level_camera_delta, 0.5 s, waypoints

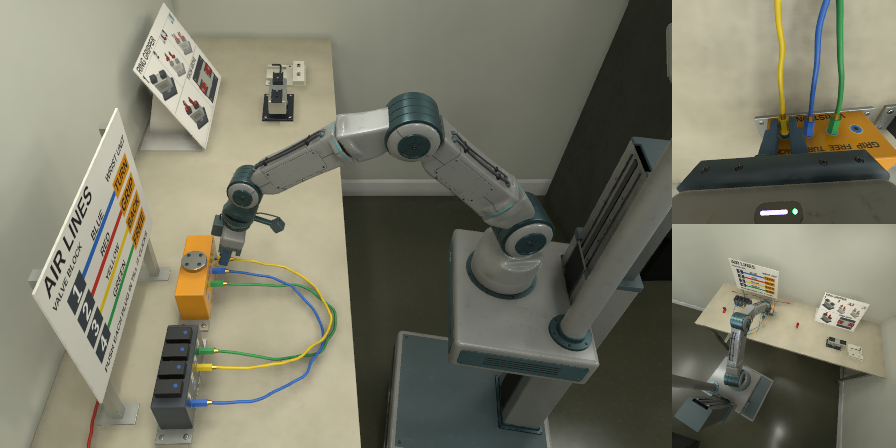R -223 918 790, -31 95 -2, 4 -1 -100, 14. Base. Camera 976, 3 71 70, 100 -4 0

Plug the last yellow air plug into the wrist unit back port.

R483500501500500501486 B500500500
